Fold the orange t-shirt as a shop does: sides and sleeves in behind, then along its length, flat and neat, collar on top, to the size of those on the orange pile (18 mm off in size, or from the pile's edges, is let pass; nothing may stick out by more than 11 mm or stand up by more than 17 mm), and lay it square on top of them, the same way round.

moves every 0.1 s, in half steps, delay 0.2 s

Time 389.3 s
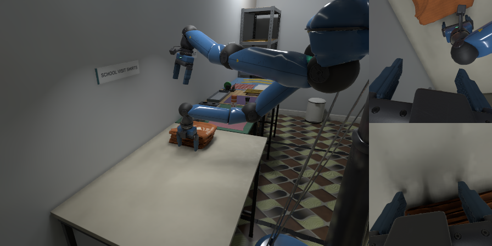C521 R498645527501599513413495549092e575588506 L490555540476597499553512416093e544519475

R514468484488516508500
R520468486486518508500
R522468486484520510500
R526470488486520512500
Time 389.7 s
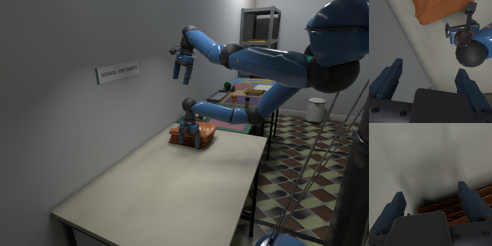C521 R500638523497600504419495559092e579591506 L490555540476597499553512416093e544519475

R528468492486522514500
R530470492484522514500
R530472492484522514500
R532474492486524514500
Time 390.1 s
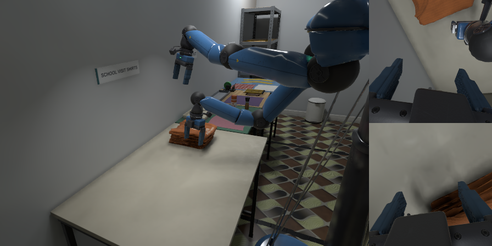C521 R507631521485599493432495573092e589598507 L490555540476597499553512416093e544519475

R532476492488524516500
R534480496488524518500
R534482498488524518500
R534484498490524516500
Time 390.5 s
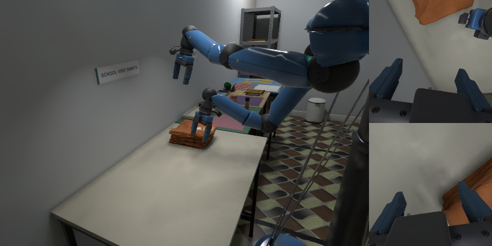C521 R513626520473596488445495583092e597603507 L490555540476597499553512416093e544519475

R534486500490524518500
R534486502490524518500
R534488506492526518500
R534490506494524520500
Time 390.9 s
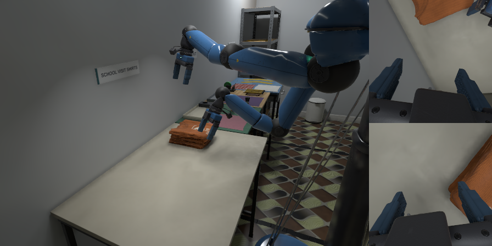C521 R521622520458590487462496593092e609608505 L490555540476597499553512416093e544519475

R532492508494524520500
R530492512494524520500
R530494516496522518500
R528494520498522518500
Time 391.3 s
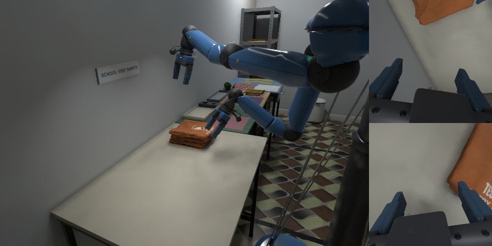C521 R528620521443582492481497598092e624612500 L490555540476597499553512416093e544519475

R526496520498522520500
R524498524498522520500
R524498526500522518500
R522498528500522518500
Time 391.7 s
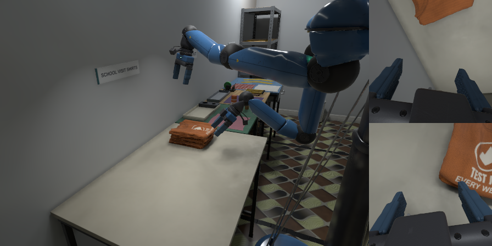C521 R534619526430571502500498600092e640613494 L490555540476597499553512416093e544519475

R522500530500522518500
R520500532502522518500
R520502532504522518500
R518502534504520516500
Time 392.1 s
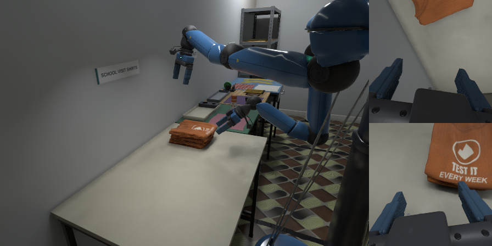C521 R539619532423562513515499599092e648612489 L490555540476597499553512416093e544519475

R518502534504520516500
R516502534504518516500
R514502532504518514500
R512502526504516512500
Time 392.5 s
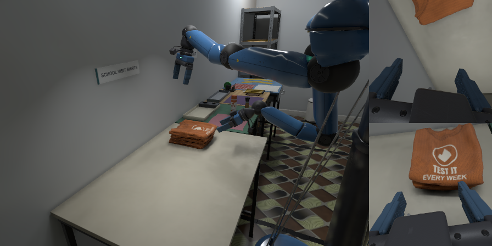C521 R542619540419552527530499595092e655610484 L490555540476597499553512416093e544519475

R510502522504512510500
R510502518502510508500
R508500514502508506500
R504500510502506504500
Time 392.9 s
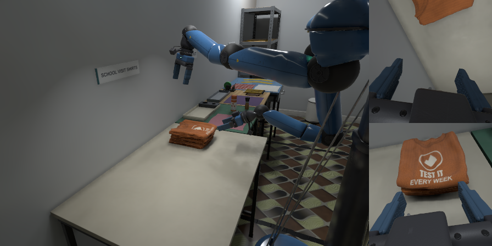C521 R545620546418544536540500591092e659609481 L490555540476597499553512416093e544519475

R502500506
hold
hold
hold
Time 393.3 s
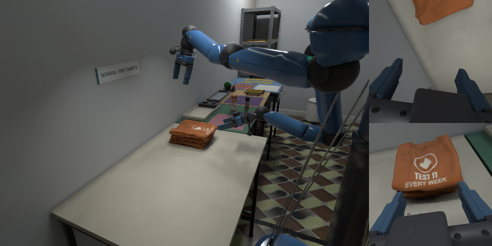C521 R546620547418541540544500590092e659609480 L490555540476597499553512416093e544519475

hold
R498498502500498498500
R496496504498496496500
R496496504498496496500
R494496506498494492500
R492496510498492490500
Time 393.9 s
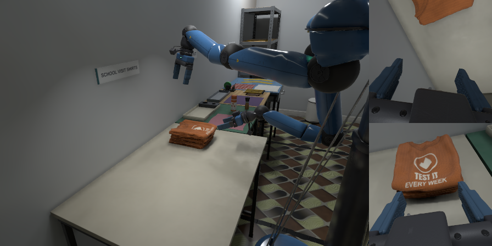C521 R545620548418543538542500591092e658609481 L490554540476597499553512416093e544519475

R490492510496490488500
R490492512496488484497
R488492514496486484500
R486492514496484482500
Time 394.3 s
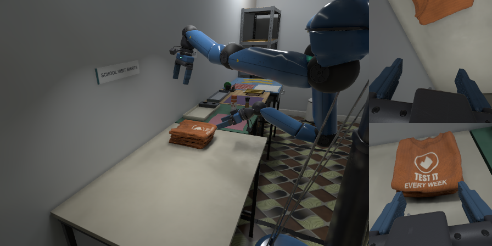C521 R544619550419549533537499593092e652611484 L490555540476597499553512416093e544519475

R486492516498482480500
R486492516498482480500
R486494516498482480496
R486494516498480480494
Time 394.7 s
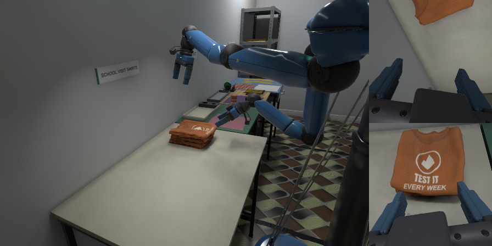C521 R541617553423561522525497597089e641613492 L490555540476597499553512416093e544519475

R486496516500480478500
R486496516500480478497
R486496516500478480500
R486498516502478480497
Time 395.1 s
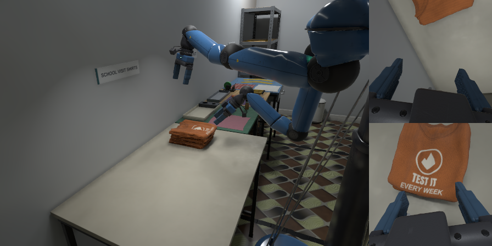C521 R537616557433574509508495600080e626612505 L490555540476597499553512416093e544519475

R486500516504476480500
R486500516504476480497
R486500516504476482500
R484500516504474482497
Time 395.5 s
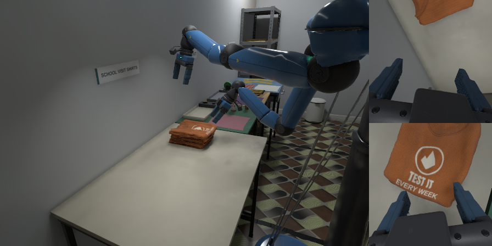C521 R534616560442582501492493599077e618609513 L490555540476597499553512416093e544519475

R484502516506474482500
R484502516506474482497
R484502516508472482500
R484502516508472484496
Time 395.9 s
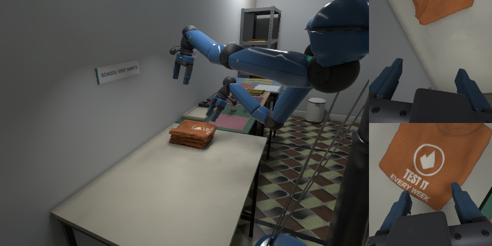C521 R531616564455589494471492595071e608604521 L490555540476597499553512416093e544519475

R484504516508472486500
R484504516510472486497
R482502516510472486500
R480502516510472488496
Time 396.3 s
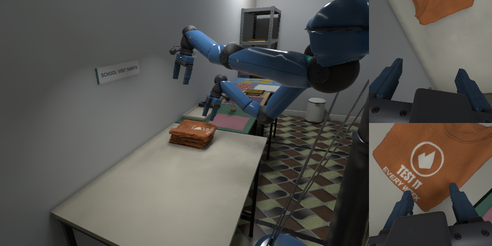C521 R527617568470595491448492585061e598597528 L490555540476597499553512416093e544519475

R480502516510472488500
R480504518510472488497
R480504516510472490500
R482504514510474492500
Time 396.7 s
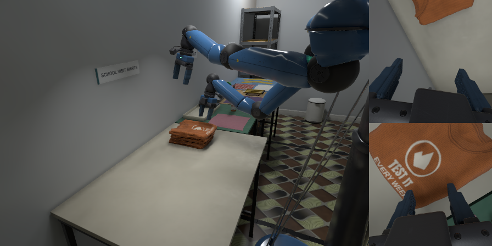C521 R522618571481598492430492571054e590591531 L490555540476597499553512416093e544519475

R484506514510476494500
R484508512510478494496
R486510510508482494500
R488512508506484494500
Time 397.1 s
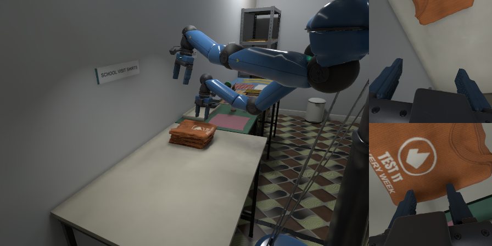C521 R519619574488599496418492557054e587588532 L490555540476597499553512416093e544519475

R492514506506488494500
R496514504504492496500
R498512502504496498500
R498512500502498498500
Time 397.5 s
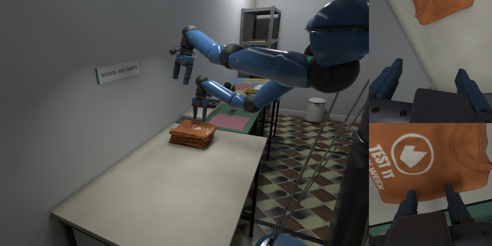C521 R516622576493600500412494546050e583585532 L490555540476597499553512416093e544519475

R498510500502500498500
R500506500502500498500
R500506498
hold
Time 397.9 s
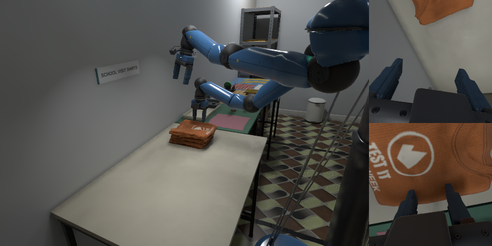C521 R515625577495600502410495544050e583585532 L490555540476597499553512416093e544519475

R500500500
hold
hold
R500500500
R500502500
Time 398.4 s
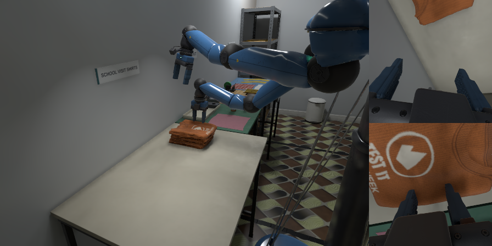C521 R515626577496600502410495544050e583585532 L490555540476597499553512416093e544519475

R500504498
R500508498
R500510498
R500510498500498498500
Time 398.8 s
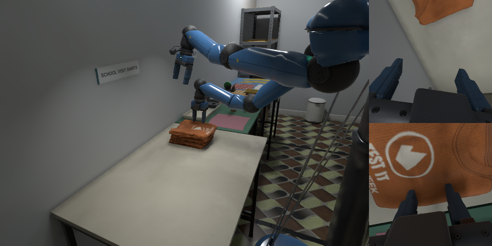C521 R515627577495600502410495544050e583585532 L490555540476597499553512416093e544519475

R500510498
R500510500
R502510500
R500510498
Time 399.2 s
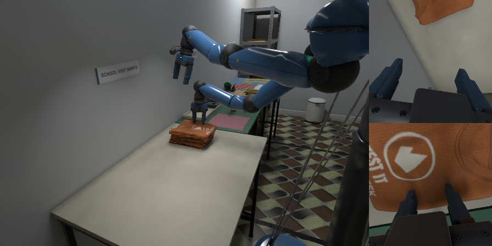C521 R515629576496600502410496543050e583585532 L490555540476597499553512416093e544519475

R500510498
R500510498
R500512498
R500512498498500498500
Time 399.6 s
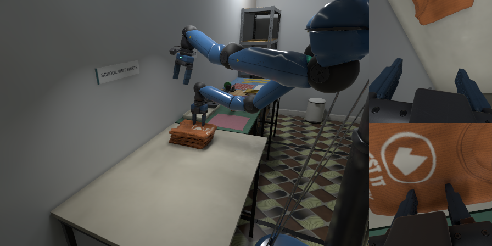C521 R515632576496600502410496543050e583585531 L490555540476597499553512416093e544519475

R500510500
R500506500
R500506498
R500500500
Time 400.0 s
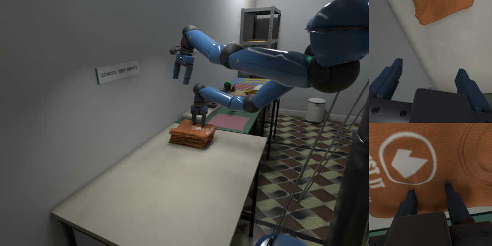C521 R515633576497600501410497543050e583585531 L490554540476597499553513416093e544519475

hold
hold
hold
hold
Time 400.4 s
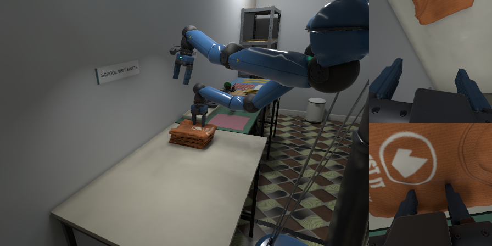C521 R515633576497600501410497543050e582585532 L490555540476597499553512416093e544519475

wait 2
R500500498
R500496498502500502500
R500492500
R500488500
R500484500500500502500
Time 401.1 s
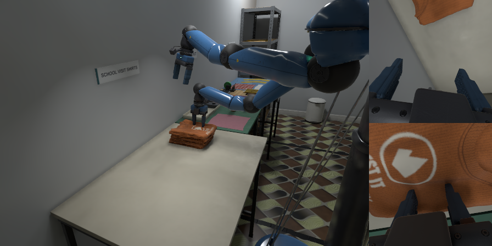C521 R515633576497600502410496543050e583585531 L490555540476597499553512416093e544519475

R500480500500500504500
R500478500500502506503
R502478498500504506500
R506478496498508506505
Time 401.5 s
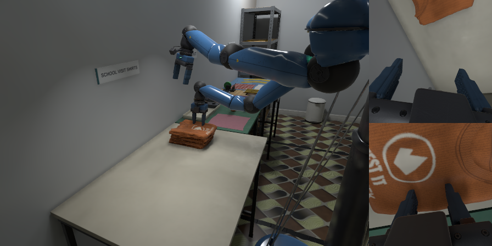C521 R515629576495600502410495543050e583586531 L490555540476597499553512416093e544519475

R508478494494512506500
R510480492492514506508
R512482492492516508500
R514484490492520510503
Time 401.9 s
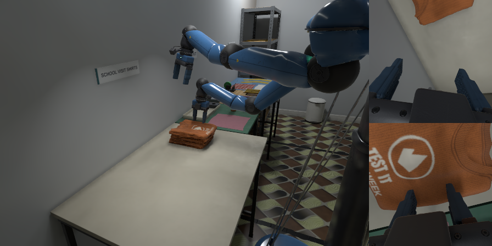C521 R516625575490600500413491549055e585587531 L490555540476597499553512416093e544519475

R516484488490522510500
R518484488488524510504
R518486488488526512500
R518488486488526512503
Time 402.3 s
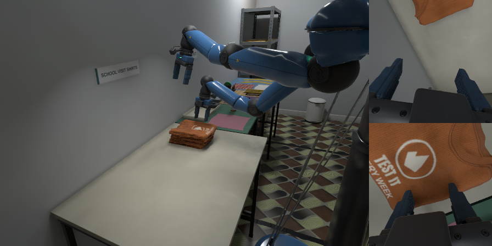C521 R519621573483598496422489561061e589590531 L490555540476597499553512416093e544519475

R518490484488526512500
R520490484488528514503
R520490484490528514500
R518492484490526514503
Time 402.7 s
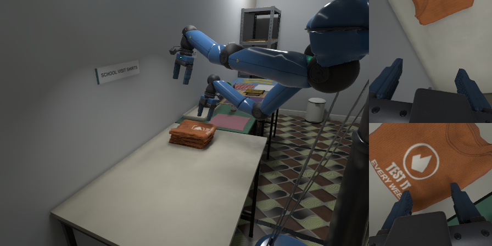C521 R523618570471595491439489579071e597596528 L490555540476597499553512416093e544519475

R518492484490526514500
R518494484492526514503
R516496484492526516500
R516496484492526516500
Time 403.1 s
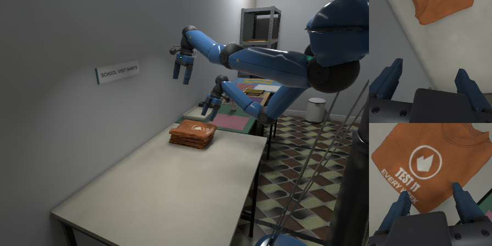C521 R527616566459591492458490590077e605602524 L490555540476597499553512416093e544519475

R518496482492524516500
R518496482494524516505
R516498482494524516500
R516500482496524516500
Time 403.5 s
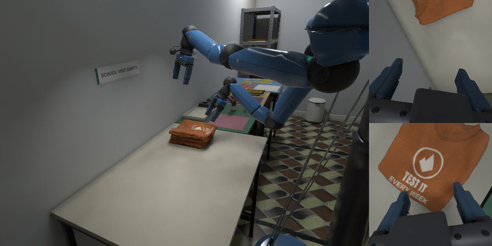C521 R531616563449586495475491596077e611606519 L490555540476597499553512416093e544519475

R516500482496524518500
R516500482496522518504
R516502484498522518500
R516504484498522518500
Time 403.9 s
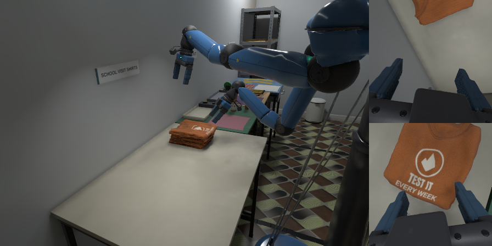C521 R535615559437577504497493600086e623611508 L490555540476597499553512416093e544519475

R514506482498520518500
R514506482500518518504
R516506482500518520500
R516506484502518520500
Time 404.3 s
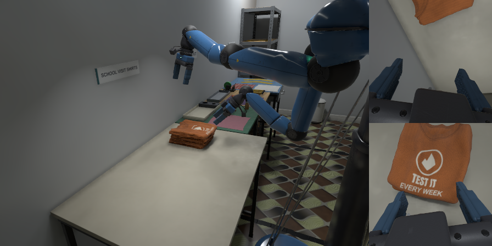C521 R538616556429570512512495599086e631612501 L490555540476597499553512416093e544519475

R516506484502518520500
R514506484502518520503
R514508484504518518500
R514508484504516518500
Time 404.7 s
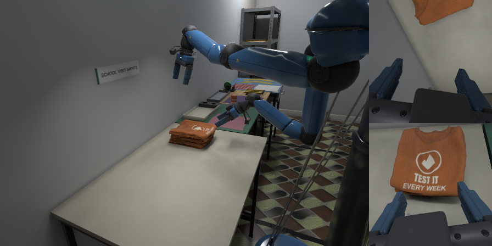C521 R541618552422558523526497596090e643613490 L490555540476597499553512416093e544519475

R512508486504514516500
R510506488504512514500
R508504490502508512500
R506504492502506508500
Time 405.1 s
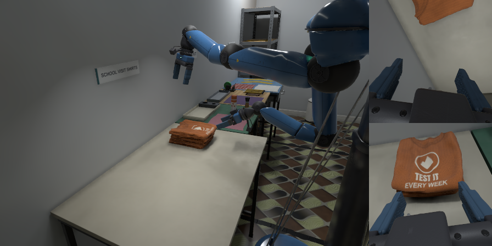C521 R544619549419547534538499592093e654610482 L490555540476597499553512416093e544519475

R504504496502504504500
R502502498502502504500
R502500498500502502500
hold
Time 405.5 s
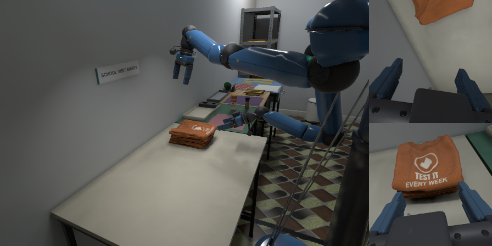C521 R545620547418541539543500590093e660609480 L490555540476597499553512416093e544519475

hold
hold
R498498500
R496498500500498498500
R494496502498494496500
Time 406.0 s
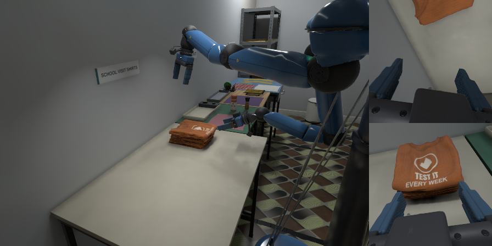C521 R545620547418540540544500590093e660609480 L490555540476597499553512416093e544519475

R492496502498492492500
R488494502498492490500
R486494502498490488496
R482492502496488486500
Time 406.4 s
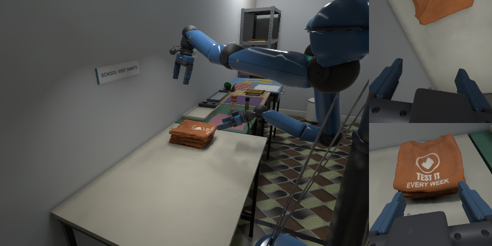C521 R544620547418544536540499592093e657610481 L490555540476597499553512416093e544519475

R480490504496486484492
R476490504498482482500
R472492504498480480489
R472492504498478478500
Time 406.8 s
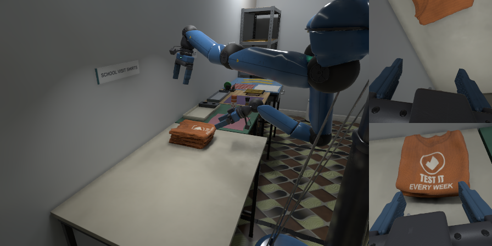C521 R540618548420554527530497595086e649612486 L490554540476597499553512416093e544519475

R472492502498478478496
R472492502500478478500
R472496500500476478497
R472496500502476478500
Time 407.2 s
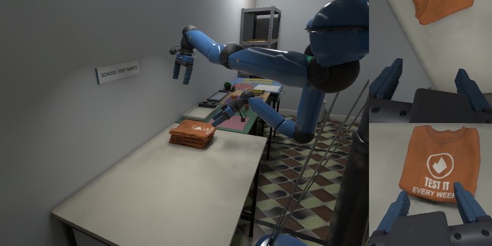C521 R533616549428568512511494599078e632613499 L490555540476597499553512416093e544519475

R472498500504476480496
R472500500504474480500
R472500498504474482496
R472500498506474482500
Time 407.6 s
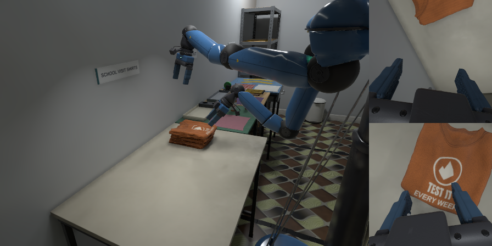C521 R527616549437577502494492599071e622611506 L490555540476597499553512416093e544519475

R472502498506474484496
R472504498506474484500
R470504498508472486496
R470502498508472486500
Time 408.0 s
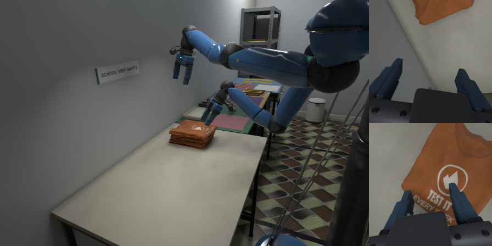C521 R520617549449586493470490595063e608606514 L490555540476597499553512416093e544519475

R470504498508474488496
R468504498508474490500
R468502498508474490496
R468502498508474490500
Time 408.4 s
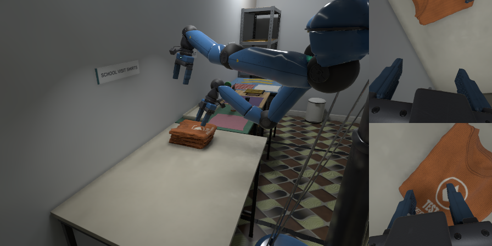C521 R514618548458590489452488587055e600602517 L490555540476597499553512416093e544519475

R468502500508476492496
R466500502508476494500
R466498500508476494496
R466498502506476494500
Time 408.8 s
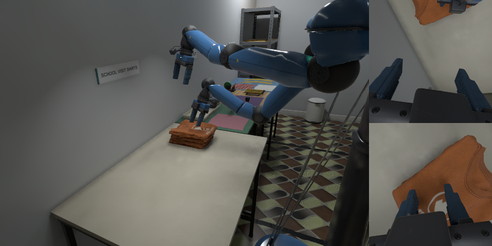C521 R506618548468594488434487574047e589595521 L490555540476597499553512416093e544519475

R466500502506478494497
R466502502506480496500
R468502502506482496497
R472504504506482494500
